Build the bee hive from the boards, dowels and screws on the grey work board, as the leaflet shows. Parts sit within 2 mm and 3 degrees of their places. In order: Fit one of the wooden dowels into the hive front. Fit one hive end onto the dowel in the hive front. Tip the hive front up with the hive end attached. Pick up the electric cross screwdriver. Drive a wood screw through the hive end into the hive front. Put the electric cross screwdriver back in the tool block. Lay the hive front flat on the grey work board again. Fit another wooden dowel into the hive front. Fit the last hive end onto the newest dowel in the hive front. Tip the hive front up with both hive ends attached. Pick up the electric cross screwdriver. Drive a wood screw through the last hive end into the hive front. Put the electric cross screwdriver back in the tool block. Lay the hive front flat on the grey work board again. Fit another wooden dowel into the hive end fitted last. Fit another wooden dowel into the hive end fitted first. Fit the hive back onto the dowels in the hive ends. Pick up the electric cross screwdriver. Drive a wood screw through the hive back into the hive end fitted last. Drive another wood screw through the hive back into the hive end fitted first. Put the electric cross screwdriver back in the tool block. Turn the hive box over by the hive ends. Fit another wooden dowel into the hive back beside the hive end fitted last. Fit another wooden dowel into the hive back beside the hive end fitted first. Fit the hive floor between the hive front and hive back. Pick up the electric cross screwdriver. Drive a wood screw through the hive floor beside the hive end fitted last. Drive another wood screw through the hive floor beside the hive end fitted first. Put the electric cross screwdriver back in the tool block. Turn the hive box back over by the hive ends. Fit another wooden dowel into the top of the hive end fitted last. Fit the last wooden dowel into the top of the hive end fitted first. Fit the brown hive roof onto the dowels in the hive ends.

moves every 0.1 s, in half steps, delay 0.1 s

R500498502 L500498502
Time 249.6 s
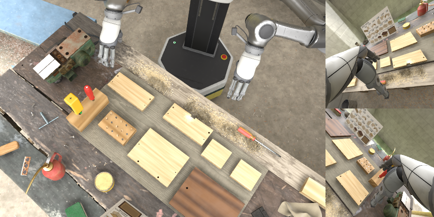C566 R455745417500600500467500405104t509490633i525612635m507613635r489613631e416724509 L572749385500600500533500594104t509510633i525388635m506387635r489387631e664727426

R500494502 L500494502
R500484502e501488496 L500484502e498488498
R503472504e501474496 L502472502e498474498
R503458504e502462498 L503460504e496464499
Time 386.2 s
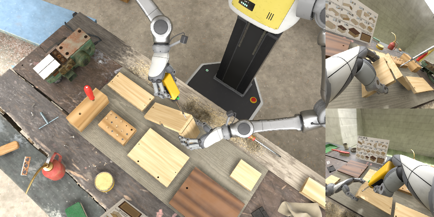C566 R508745376541585467444495417035t514525634i525576635m507576635r489546560e458677485 L530797353426545550557503582084t510500634i525401636m507400635r489400631e666761360

Rt500543482 Lt497453494i498527499r501508500
Rt500543482 Lt497453494
Rt500543482 Lt497453494i498526499
Rt500543482 Lt497453494
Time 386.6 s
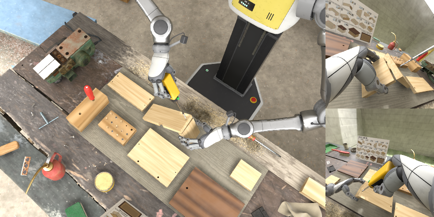C566 R508745375541585467444495417035t514525634i525576635m507576635r489546560e458677485 L530797354426545550557502582084t510500634i525401636m507400635r489400631e666761360

Rt500543482 Lt497453494
Rt500543482 Lt497453494
Rt500543482 Lt497453494
Rt500543482 Lt497453494
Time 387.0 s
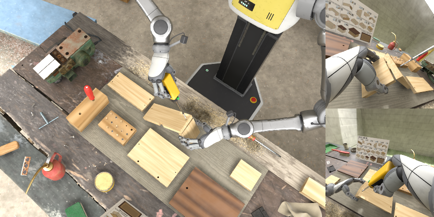C566 R508745375541585467444495417035t514525634i525576635m507576635r489546560e458677485 L530797353426545550557502582084t510500634i525401636m507400635r490400631e666761360

Rt500543482 Lt497453494m499514499
Rt500543482 Lt497453494
Rt500543482 Lt497453494
Rt500543482 Lt497453494
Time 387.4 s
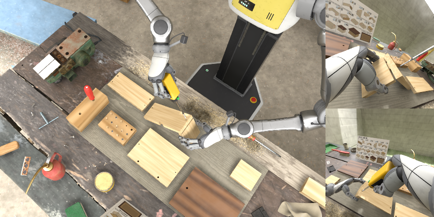C566 R508745375541585467444495417035t514525634i525576635m507576635r489546560e458677485 L530797353426545550557502582084t510500634i524401636m507400635r490400631e666761360

Rt500543482 Lt497453494
Rt500543482 Lt497453494
Rt499543482 Lt497453494r499508501
Rt499543482 Lt497453494
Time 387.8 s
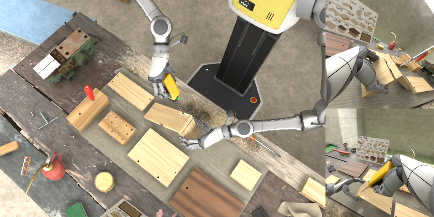C566 R508745375541585467444495417035t514525634i525576635m507576635r489546560e458677485 L530797353426545550557503582084t510500634i525401636m507400635r490400631e666761360

Rt499543482 Lt497453494
Rt499543482 Lt497453494r500507500
Rt499543482 Lt497453494i499526499
Rt499543482 Lt497453494
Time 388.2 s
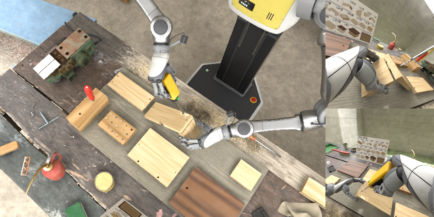C566 R508745375541585467444495417035t514525634i525576635m507576635r489546560e458677485 L530797353426545550557503582083t510500634i524401636m507400635r489400632e667761360

Rt499543482 Lt497453494
Rt499543482 Lt497453494
Rt499543482 Lt497453494r500508500
Rt499543482 Lt497453494
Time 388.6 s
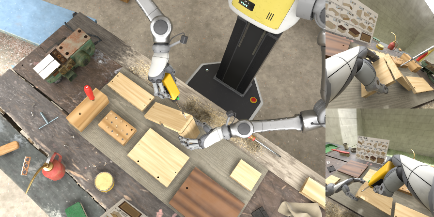C566 R508745375541585467444495417035t514525634i525576635m507576635r489546560e458677485 L530797353426545550557503582083t510500634i525401636m507400635r489400632e667761360

Rt499543482 Lt497453494
Rt499543482 Lt497453494
Rt499543482 Lt497453494
Rt499543482 Lt497453494
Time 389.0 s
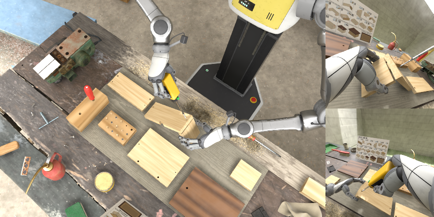C566 R508745375541585467444495417035t514525634i525576635m507576635r489546560e458677485 L530797353426545550557503582083t510500634i525401636m507400635r489400631e667761360

Rt499543482 Lt497453494
Rt499543482 Lt497453494
Rt499543482 Lt497453494
Rt498543482 Lt497453494
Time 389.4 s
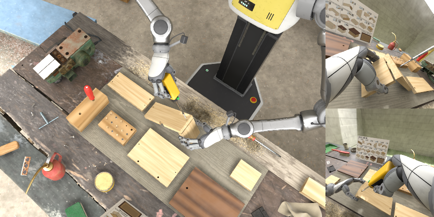C566 R508745375541585467444495417035t514525634i525576635m507576635r489546560e458677485 L530797353426545550557503582083t510500634i525401636m507400635r489400631e667761360

Rt498543482 Lt497453494
Rt498543482 Lt497453494
Rt498543482 Lt497453494
Rt498543482 Lt497453494
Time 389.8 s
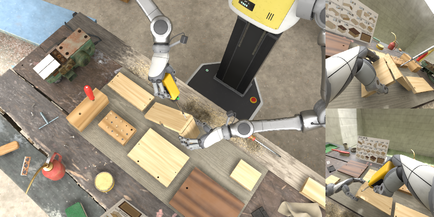C566 R508745375541585467444495417035t514525634i525576635m507576635r489546560e458677485 L530797353426545550557503582083t510500634i525401636m507400635r489400631e667761360

Rt498543482 Lt497453494
Rt498543482i498476492 Lt497453494
Rt498543482 Lt497453494i500526499
Rt498543483i498476493 Lt497453494
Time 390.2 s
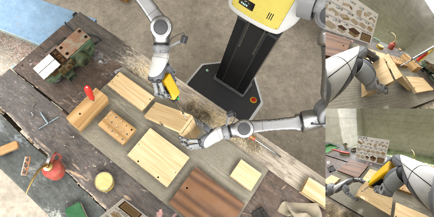C566 R508745375541585467444495417035t514525634i525576635m507576635r489546560e458677485 L530797353426545550557503582083t510500634i525401636m507400635r489400631e667761360

Rt498543483 Lt497453494
Rt498543483 Lt497453494
Rt498543482 Lt497453494
Rt498543482 Lt497453494
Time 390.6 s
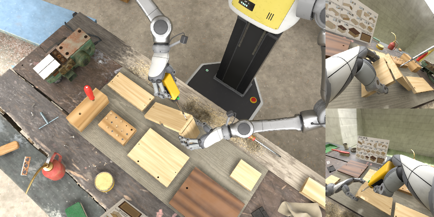C566 R508745375541585467444495417035t514525634i526576636m507576635r489546560e458677485 L530797353426545550557503582083t510500634i526401636m507400635r489400631e667761360

Rt498543482 Lt497453494
Rt498543482 Lt497453494
Rt498543482 Lt497453494
Rt498543482 Lt497453494
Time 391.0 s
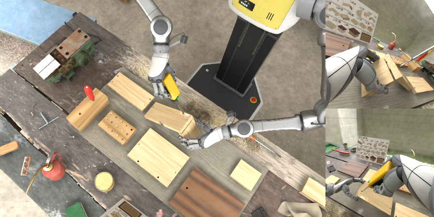C566 R508745375541585467444495417035t514525634i526576636m507576635r489546560e458677485 L530797353426545550557503582083t510500634i526401636m507400635r489400631e667761360

Rt498543482 Lt497453494
Rt498543482 Lt497453494
Rt498543482 Lt497453494
Rt498543482 Lt497453494
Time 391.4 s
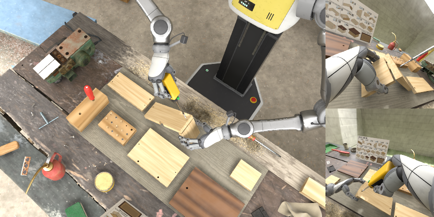C566 R508745375541585467444495417035t514525634i526576636m507576635r489546560e458677485 L530797353426545550557503582083t510500634i526401636m507400635r489400631e667761360

Rt498543482 Lt497453494
Rt498543482 Lt497453494
Rt498543482 Lt497453494
Rt498543482 Lt497453494
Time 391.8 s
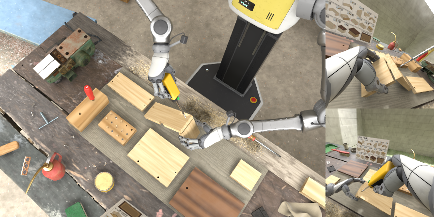C566 R508745375541585467444495417035t514525634i526576636m507576635r489546560e458677485 L530797353426545550557503582083t510500634i526401636m507400635r489400631e667761360

Rt498543482 Lt497453494
Rt498543482 Lt497453494i498526499
Rt498543482 Lt497453494
Rt498543482 Lt497453494
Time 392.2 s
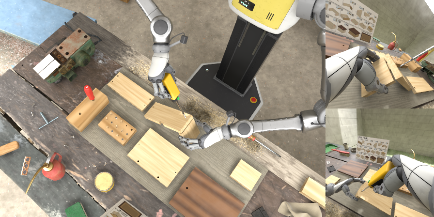C566 R508745375541585467444495417035t514525634i526576636m507576635r489546560e458677485 L530797353426545550557503582083t510500634i525401636m507400635r489400631e667761360

Rt498543482 Lt497453494
Rt498543482 Lt497453494
Rt498543482 Lt497453494
Rt498543482 Lt497453494
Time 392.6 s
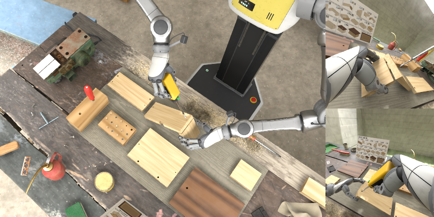C566 R508745375541585467444495417035t514525634i526576636m507576635r489546560e458677485 L530797353426545550557503582083t510500634i525401636m507400635r489400631e667761360

Rt498543482 Lt497453494
Rt498543482 Lt497453494
Rt498543482 Lt497453494
Rt498543482 Lt497453494
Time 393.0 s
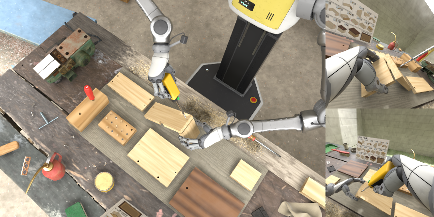C566 R508745375541585467444495417035t514525634i526576636m507576635r489546560e458677485 L530797353426545550557503582083t510500634i525401636m507400635r489400631e667761360

Rt498543482 Lt497453494
Rt498543482 Lt497453494
Rt498543482 Lt497453494
Rt498543482 Lt497453494
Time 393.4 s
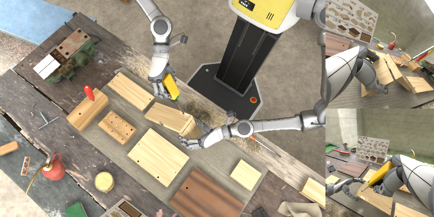C566 R508745375541585467444495417035t514525634i526576636m507576635r489546560e458677485 L530797353426545550557503582083t510500634i525401636m507400635r489400631e667761360

Rt498543482 Lt497453494
Rt498543482 Lt497453494
Rt498543482 Lt497453494
Rt498543482 Lt497453494
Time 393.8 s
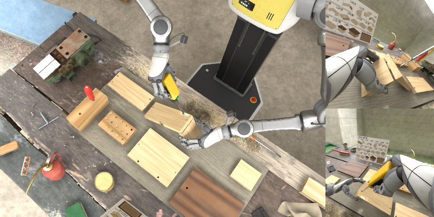C566 R508745375541585467444495417035t514525634i526576636m507576635r489546560e458677485 L530797353426545550557503582083t510500634i525401636m507400635r489400631e667761360

Rt498543482 Lt497453494
Rt498543482 Lt497453494
Rt498543482 Lt497453494i499526499
Rt498543482 Lt497453494
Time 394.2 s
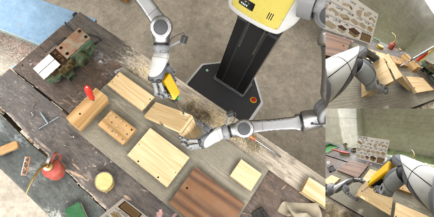C566 R508745375541585467444495417035t514525634i526576636m507576635r489546560e458677485 L530797353426545550557503582083t510500634i525401636m507400635r489400631e667761360

Rt498543482 Lt497453494
Rt498543482i497476492 Lt497453494
Rt498543482 Lt497453494
Rt498543482 Lt497453494
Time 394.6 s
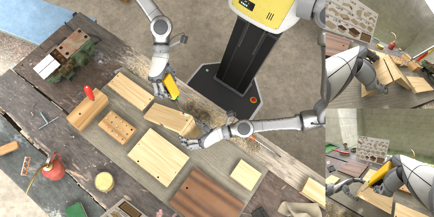C566 R508745375541585467444495417035t514525634i526576636m507576635r489546560e458677485 L530797353426545550557503582083t510500634i526401636m507400635r489400631e666761360

Rt498543482 Lt497453494
Rt498543482 Lt497453494
Rt499543482 Lt497453494
Rt499543482 Lt497453494
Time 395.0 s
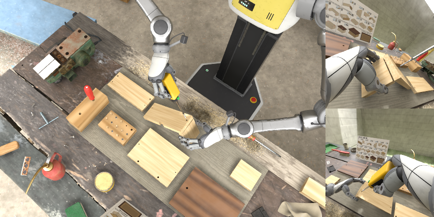C566 R508745375541585467444495417035t514525634i526576636m507576635r489546560e458677485 L530797353426545550557503582083t510500634i526401636m507400635r489400631e666761360

Rt499543482 Lt497453494
Rt499543482 Lt497453494
Rt499543482 Lt497453494
Rt499543482 Lt497453494
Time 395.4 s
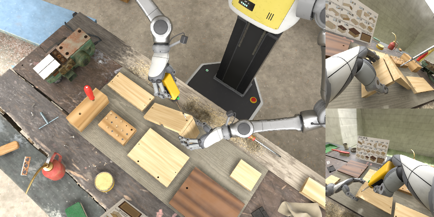C566 R508745375541585467444495417035t514525634i526576636m507576635r489546560e458677485 L530797353426545550557503582083t510500634i526401636m507400635r489400631e667761360

R506498499500500502500t499543482 L502500502500500502500t497453494
R510500497501500504500t499543482 L502504502501498504500t497453494
Rt499543482 L504504501t497453494
Rt499543482 L502500502500498502500t497453494
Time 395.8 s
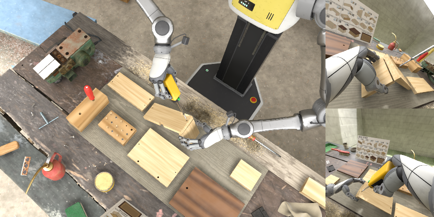C566 R509746375540586468444495417035t514525634i526576636m507576635r489546560e458677484 L530798353425544549556503583083t510500634i526401636m507400635r489400631e667763363

Rt499543482 Lt497453494
Rt499543482 Lt497453494
Rt499543482 Lt497453494
Rt499543482 Lt498453494
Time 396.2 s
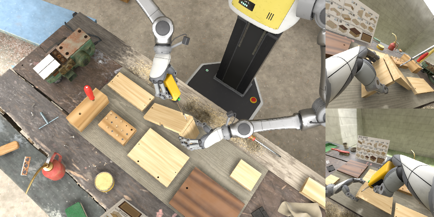C566 R509746375540586468444495417035t514525634i526576636m507576635r489546560e458677484 L530798353425544549556503583083t510500634i526401636m507400635r489400631e667764363

R502496502t499543482 Lt498453494
Rt499543482 Lt498453494
Rt499543482 Lt498453494
Rt499543482 Lt498453494
